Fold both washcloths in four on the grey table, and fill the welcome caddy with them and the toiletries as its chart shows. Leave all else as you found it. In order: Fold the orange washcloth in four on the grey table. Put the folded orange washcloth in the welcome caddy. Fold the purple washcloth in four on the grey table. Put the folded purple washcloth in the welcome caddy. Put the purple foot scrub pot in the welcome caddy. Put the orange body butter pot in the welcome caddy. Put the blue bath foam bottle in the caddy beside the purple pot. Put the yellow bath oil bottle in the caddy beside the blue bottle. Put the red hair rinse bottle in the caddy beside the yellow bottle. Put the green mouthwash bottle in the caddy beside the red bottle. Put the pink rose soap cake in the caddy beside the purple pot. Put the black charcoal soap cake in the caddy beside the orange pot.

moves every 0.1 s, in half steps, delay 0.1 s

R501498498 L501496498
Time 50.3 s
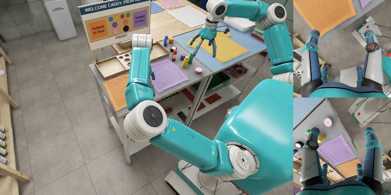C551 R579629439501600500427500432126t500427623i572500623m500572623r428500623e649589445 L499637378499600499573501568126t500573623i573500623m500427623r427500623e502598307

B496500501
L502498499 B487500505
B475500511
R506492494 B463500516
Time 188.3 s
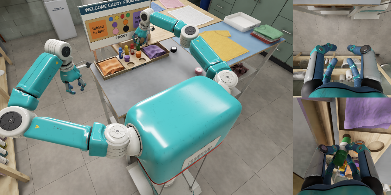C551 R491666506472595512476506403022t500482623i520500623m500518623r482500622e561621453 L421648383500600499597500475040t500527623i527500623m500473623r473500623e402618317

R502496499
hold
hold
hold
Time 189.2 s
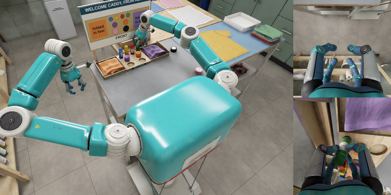C551 R491668507472595514476507403022t500482623i520500623m500518623r482500622e562622454 L421648383500600499597500475040t500527623i527500623m500473623r473500623e402618317

R502508499
R502508499
R499508498
R501504498
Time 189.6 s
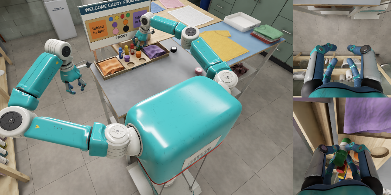C551 R491670507472595514476507403022t500482623i520500623m500518623r482500622e563623454 L421648383500600499597500475040t500527623i527500623m500473623r473500623e402618317

R501500498
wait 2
Rt500506497i492500496m500492496r507500497
Rt500500501i499500500m500499500r501500500
Rt500498500i501500500m500501500r499500500
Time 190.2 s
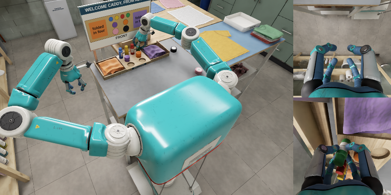C551 R491672507471595514476507403024t500482623i521500623m500519623r481500623e564623455 L421648383500600499597500475040t500527623i527500623m500473623r473500623e402618317

Rt500497500i502500500m500503500r497500500
Rt500497500i503500500m500504500r496500500
R500496500t500492500i508500500m500508500r492500500
Rt500485500i516500500m500516500r484500500
Rt500483500i516500500m500517500r483500500
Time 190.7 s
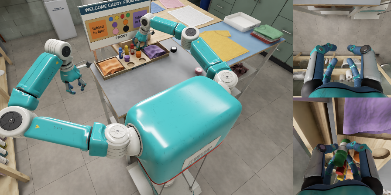C551 R491672507472595514476507403033t500477623i525500623m500523623r477500623e563623455 L421648383500600499597500475040t500527623i527500623m500473623r473500623e402618317

R501496498m500513500
Rr493500500
hold
hold
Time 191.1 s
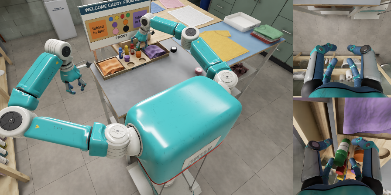C551 R491672507472595514476507403065t500460623i540500623m500539623r461500623e563623454 L421648383500600499597500475040t500527623i527500623m500473623r473500623e402618317

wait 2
R503484497
R507458496
R525442486499500498500e526458503
R558444470498500494500
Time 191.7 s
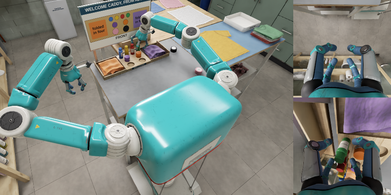C551 R492668506472595514476507403067t500460623i541500623m500540623r460500623e564621454 L421648383500600499597500475040t500527623i527500623m500473623r473500623e402618317

R586460459496500493500
R599478453496500493500
R600492451495500491500
R599496449495500491500e604476498
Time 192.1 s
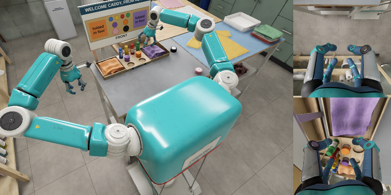C551 R508660499476596513476507403067t500460623i541500623m500540623r460500623e584611457 L421648383500600499597500475040t500527623i527500623m500473623r473500623e402618317

R601498448495500491500e601480490
R603498448495500491500e596484485
R602498450495498491500e592490480
R600496451495498491500e589492475
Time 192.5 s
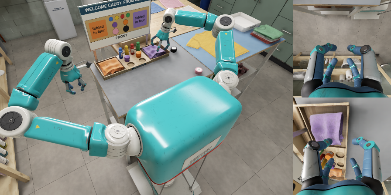C551 R527660489481598510476506403067t500460623i541500623m500540623r460500623e606607456 L421648383500600499597500475040t500527623i527500623m500473623r473500623e402618317

R601498448493500492500e587494469
R602496450493500492500e586500466
R602496450495500491500
R602498450495500491500
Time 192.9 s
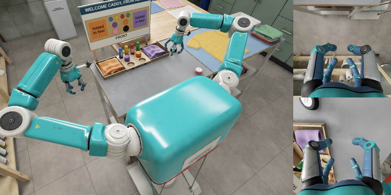C551 R551660477488599506476503403067t500460623i541500623m500540623r460500623e626606449 L421648383500600499597500475040t500527623i527500623m500473623r473500623e402618317

R600496451495500491500
R602496450495500491500
R601502453495500491500
R597512454495500491500
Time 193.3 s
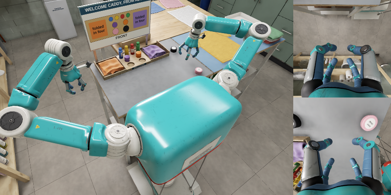C551 R570660468493600504476502403067t500460623i541500623m500540623r460500623e644609438 L421648383500600499597500475040t500527623i527500623m500473623r473500623e402618317

R580530461495500491500
R560552471
R537564483499500496500
R518562490
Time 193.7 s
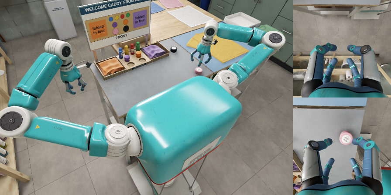C551 R591667458499600500476500403067t500460623i541500623m500540623r460500623e656613426 L421648383500600499597500475040t500527623i527500623m500473623r473500623e402618317

R505546496
hold
hold
hold
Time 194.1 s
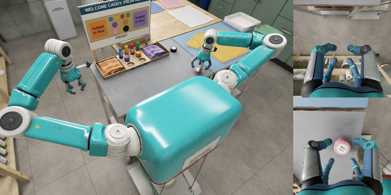C551 R593677457500600500476500403067t500460623i541500623m500540623r460500623e657615425 L421648383500600499597500475040t500527623i527500623m500473623r473500623e402618317

hold
hold
R500498500
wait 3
R499512498t500505500i495500500m500495500r505500500
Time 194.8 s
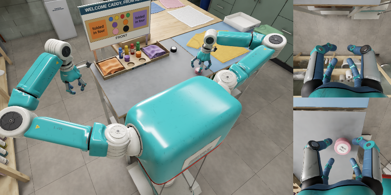C551 R593677457500600500476500403067t500460623i541500623m500540623r460500623e657614425 L421648383500600500597500475040t500527623i527500623m500473623r473500623e402618317

R499524496
R499530496t500506500i495500500m500495500r505500500
R501526498t500506500i495500500m500495500r505500500
R502514499t500506500i495500500m500495500r505500500
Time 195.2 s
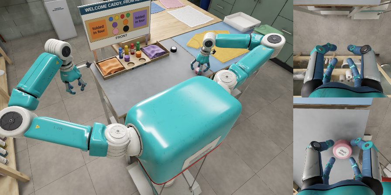C551 R592682457500600500476500403056t500466624i536500623m500535623r464500623e657615426 L421648383500600500597500475040t500527623i527500623m500473623r473500623e402618317

Rt500506500i494500500m500495500r505500500
Rt500506500i494500500m500495500r505500500
R499498498t500506500i494500500m500495500r504500500
Rt500501500i499500500m500499500r505500500
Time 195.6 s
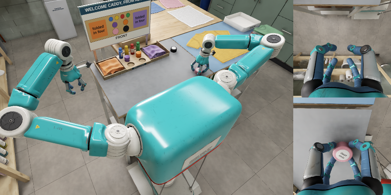C551 R593683457500600500476500403045t500472624i530500624m500530623r470500623e656615427 L421648383500600500597500475040t500527623i527500623m500473623r473500623e402618317

Rt500500499r504500500
Rt500503499i497500499m500498499r501500500
R502494499t500508498i490500497m500491498r506500498
R498472499t500513496i483500494m500485495r512500495
R485450500t500514494i481500492m500481493r517500493
R451446504i482500493
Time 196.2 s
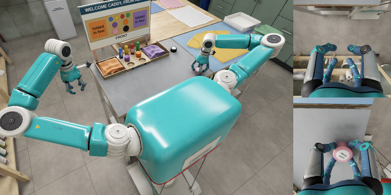C551 R593682457500600500476500403043t500474624i529500623m500530623r472500623e656615426 L421648383500600499597500475040t500527623i527500623m500473623r473500623e402618317

R419456508t500513495e440478562
R397476513e418472575
R391490512
R390498510
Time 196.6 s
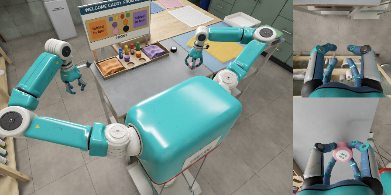C551 R577673459500600500477500403041t500474623i528500623m500529623r473500622e645611438 L421648383500600500597500475040t500527623i527500623m500473623r473500623e402618317

R388498511
R388498511
R390498510e393490539
R390498510
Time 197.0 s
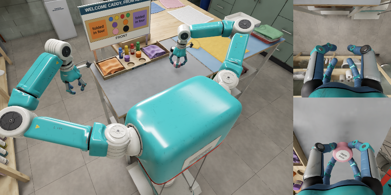C551 R553673462501600500476500403041t500474623i528500623m500529623r473500622e623608451 L421648383500600500597500475040t500527623i527500623m500473623r473500623e402618317

R390496510
R390496510
R390498510
R390498510e389508500
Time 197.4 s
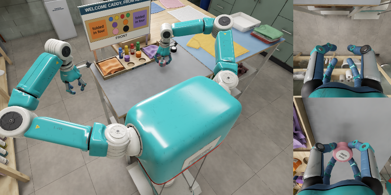C551 R532673464501600500476500403041t500474623i528500623m500529623r473500622e599608457 L421648383500600500597500475040t500527623i527500623m500473623r473500623e402618317

R390498510e389510492
R390496510e389518486
R390496510e391524477
R391496512e385528466
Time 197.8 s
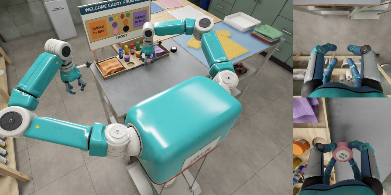C551 R505673467501600500477500403041t500474623i528500623m500529623r473500622e575611455 L421648383500600500597500475040t500527623i527500623m500473623r473500623e402618317

R397498513500500500500e382534455
R419508508e405538456
R445518506501500502500e435534465
R474512504
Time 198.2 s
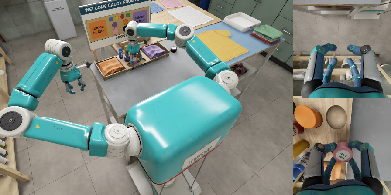C551 R483674470501600499477500403041t500474623i528500623m500529623r473500622e551618447 L421648383500600499597500475040t500527623i527500623m500473623r473500623e402618317

hold
R500496500
hold
hold
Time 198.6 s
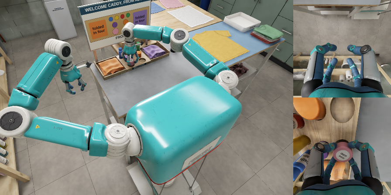C551 R480676470500600500477500403041t500474623i528500623m500529623r473500622e547620444 L421648383500600499597500475040t500527623i527500623m500473623r473500623e402618317

hold
R502500501
R501504502
R501508502
R500508500
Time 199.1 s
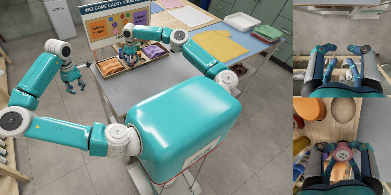C551 R480677471500600500477500403041t500474623i528500623m500529623r473500622e547621444 L421648383500600499597500475040t500527623i527500623m500473623r473500623e402618317

R502506499
R501506498
R501506498
R500506500
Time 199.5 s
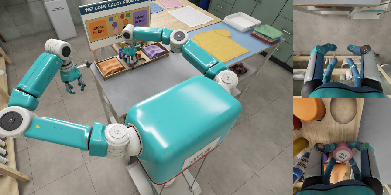C551 R480679471500600500477500403041t500474623i528500623m500529623r473500622e547622444 L421648383500600499597500475040t500527623i527500623m500473623r473500623e402618317

R500504500
hold
R502496499
hold
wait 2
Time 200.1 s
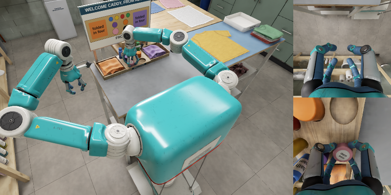C551 R480680471500600500477500403041t500474623i528500623m500529623r473500622e547623445 L421648383500600499597500475040t500527623i527500623m500473623r473500623e402618317

Ri483501494r516501494
hold
Rt500508497i488501496m500488496r511501496
Rt500502499i497500499m500497499r503500499
Rt500499500i501500500m500501500r499500500
Rt500498500i502500500m500502500r498500500
R501490498t500497500i503500500m500503500r497500500
R504468501t500493500i505500500m500505500r495500500
R514448506t500488500i511500500m500510500r489500500
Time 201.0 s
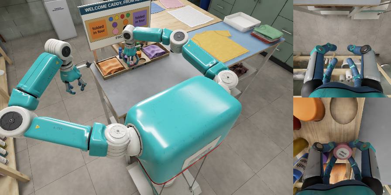C551 R480679471500600500477500403048t500471623i531500623m500532623r470500623e547623445 L421648383500600499597500475040t500527623i527500623m500473623r473500623e402618317

R540442521i508500500m500507500
R565452536m500505500
R584472550i502500500e579476539
R591490552e584482537
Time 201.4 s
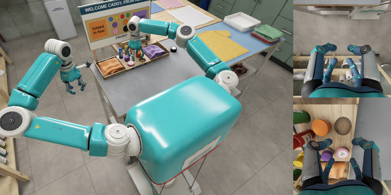C551 R490669477500600500477500403067t500460623i540500623m500540623r461500623e555617448 L421648383500600499597500475040t500527623i527500623m500473623r473500623e402618317

R593496551e585490533
R594498553e579494526
R592498554
R591496552
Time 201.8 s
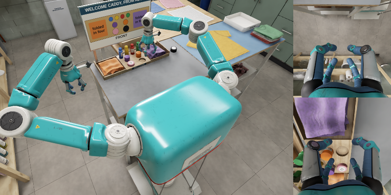C551 R507668487500600500477500403067t500460623i540500623m500540623r460500623e572614455 L421648383500600499597500475040t500527623i527500623m500473623r473500623e402618317

R591496552
R594498553
R594498553e560498505
R592498554
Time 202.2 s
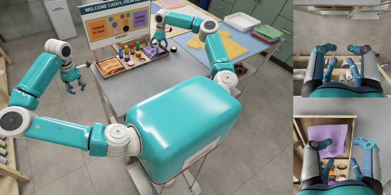C551 R527668499500600500477500403067t500460623i540500623m500540623r460500623e587615459 L421648383500600500597500475040t500527623i527500623m500473623r473500623e402618317

R592496554
R591500552
R586508549
R573520540
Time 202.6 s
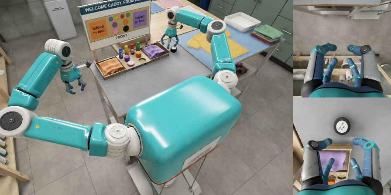C551 R549669512500600499477499403067t500460623i540500623m500540623r460500623e598616459 L421648383500600499597500475040t500527623i527500623m500473623r473500623e402618317

R546536526e519518500
R520540511e509512501
R504524501
hold
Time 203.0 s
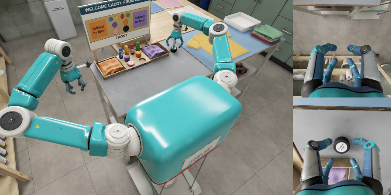C551 R558676516500600499477499403067t500460623i540500623m500540623r460500623e602620460 L421648383500600499597500475040t500527623i527500623m500473623r473500623e402618317

R501498498
hold
R502500499t500505500i495500500m500495500r504500501
R502512501
R503522503t500505500i495500500m500495500r505500500
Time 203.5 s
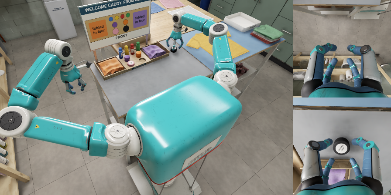C551 R558678517500600500477500403063t500462623i538500623m500539623r461500623e602620460 L421648383500600499597500475040t500527623i527500623m500473623r473500623e402618317

R501526502t500506500i495500500m500495500r505500500
R500522500t500506500i495500500m500495500r506500500
Rt500506500i495500500m500495500r505500500
R501500498t500506500i495500500m500495500r505500500
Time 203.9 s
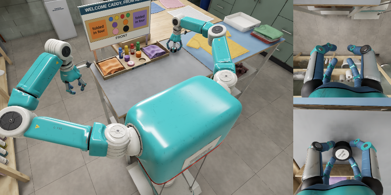C551 R558683517500600499477499403050t500469623i532500623m500533623r467500623e602623461 L421648383500600499597500475040t500527623i527500623m500473623r473500623e402618317

Rt500506500i495500500m500495500r505500500
Rt500503500i495500500m500495500r505500500
R502498499t500500499i499500500m500499500r506500500
Rt500506498i494500498m500493498r506500498
Rt500511496i487500495m500487495r512500495
R499490498t500514495i481500493m500481493r517500493
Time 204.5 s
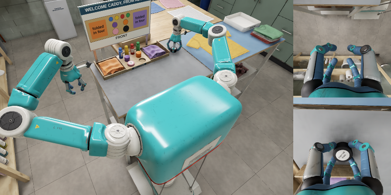C551 R558683517500600500477500403044t500473623i529500624m500530624r472500624e602623461 L421648383500600500597500475040t500527623i527500623m500473623r473500623e402618317

R499470496
R492446494
R478428484
R456426472
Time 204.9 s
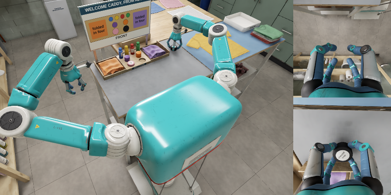C551 R557678517500600500477500403042t500474623i528500623m500529623r473500623e602621460 L421648383500600499597500475040t500527623i527500623m500473623r473500623e402618317

R435448459e472470492
R422472451e467478493
R415488447e461488495
R413494447e456492494
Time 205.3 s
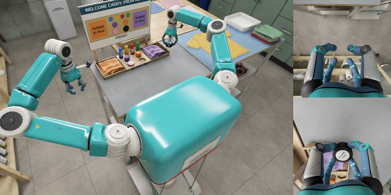C551 R544667509500600500477500403042t500474623i528500623m500529623r473500623e596615459 L421648383500600499597500475040t500527623i527500623m500473623r473500623e402618317

R412498445e452494494
R414498445501500502500
R414496445
R415496447
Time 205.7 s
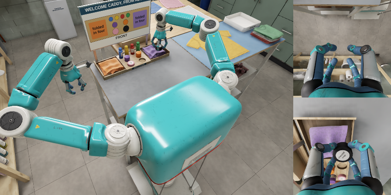C551 R525667498500600500477500403042t500474623i528500623m500529623r473500623e586613458 L421648383500600500597500475040t500527623i527500623m500473623r473500623e402618317

R415496447
R417502448e432502483
R428514455e436502482
R443528465e450516488
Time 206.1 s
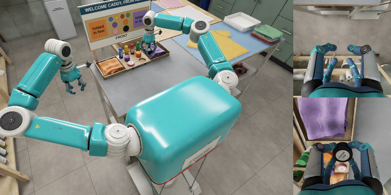C551 R507667487500600500477500403041t500474623i528500623m500529623r473500623e572614455 L421648383500600499597500475040t500527623i527500623m500473623r473500623e402618317

R469538480e476522497
R489538491
R499520496
hold
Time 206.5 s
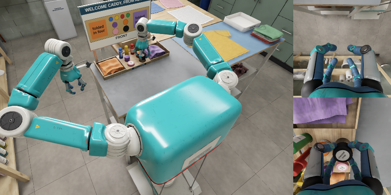C551 R499675482500600500477500403041t500474623i528500623m500529623r473500623e565617454 L421648383500600500597500475040t500527623i527500623m500473623r473500623e402618317

hold
hold
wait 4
R504496499
R504500501
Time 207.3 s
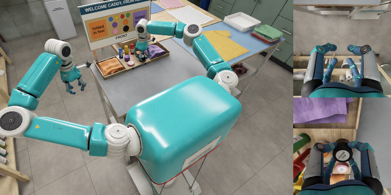C551 R499676482500600500477500403041t500474623i528500623m500529623r473500623e565618454 L421648383500600499597500475040t500527623i527500623m500473623r473500623e402618317

R504504501
R504508501
R502508499
R502508499
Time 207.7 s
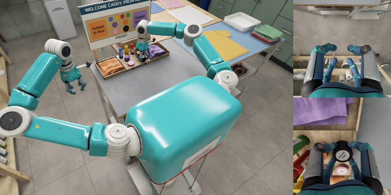C551 R499678482500600500477500403041t500474623i528500623m500529623r473500623e566618455 L421648383500600499597500475040t500527623i527500623m500473623r473500623e402618317

R499508498
R501508498
R501506498
R502502499
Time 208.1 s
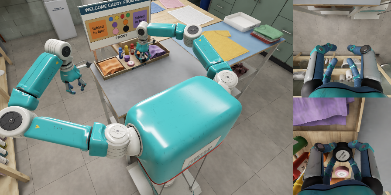C551 R499680482500600500477500403041t500474623i528500623m500529623r473500623e566620455 L421648383500600499597500475040t500527623i527500623m500473623r473500623e402618317

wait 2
Rt500511496i484500494m501484494r515500494
Rt500505498i493500498m500493498r507500498
Rt500499500i501500500m500501500r499500500
R499492498t500498500i502500500m500502500r498500500
R501472498t500497500i503500500m500503500r497500500
R502448499t500496500i503500500m500503500r497500500
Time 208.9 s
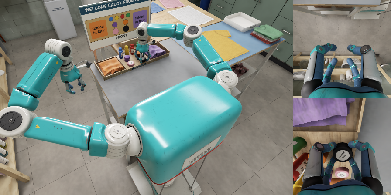C551 R499680482500600500477500403045t500472623i530500623m500531623r471500623e566620455 L421648383500600499597500475040t500527623i527500623m500473623r473500623e402618317

R504422499t500494500i505500500m500505500r495500500
R510406497t500495500m500503500e502454487
R526400496e518448490
R546406492e541448496
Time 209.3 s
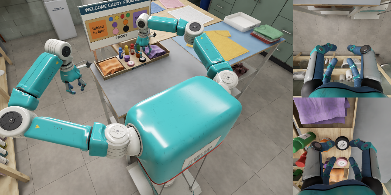C551 R500666482499600500477500403055t500466623i534500623m500535623r467500623e567613453 L421648383500600499597500475040t500527623i527500623m500473623r473500623e402618317

R570426489r499500500
R588448486
R598470485
R602486486
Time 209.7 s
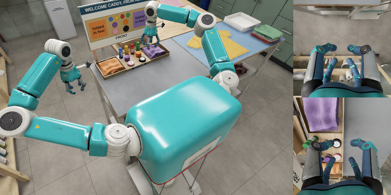C551 R514650480499600500477500403057t500465623i535500623m500535623r465500623e581604454 L421648383500600499597500475040t500527623i527500623m500473623r473500623e402618317

R604494485e604490498
R604496485
R604496485
R602498486
